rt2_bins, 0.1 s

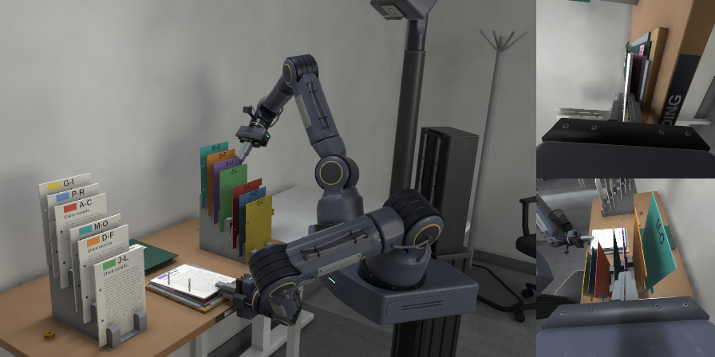R 267 -545 320, 55 45 -70, 62 -79 -1, 0. L 419 -159 37, 63 -78 -5, -3 4 -100, 9. Base. Camera 718 1175 746, -29 -92 -27, -95 29 4

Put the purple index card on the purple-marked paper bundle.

0 128 128 136 128 128 128 255 123 130 128 128 128 128 234 128 128 128
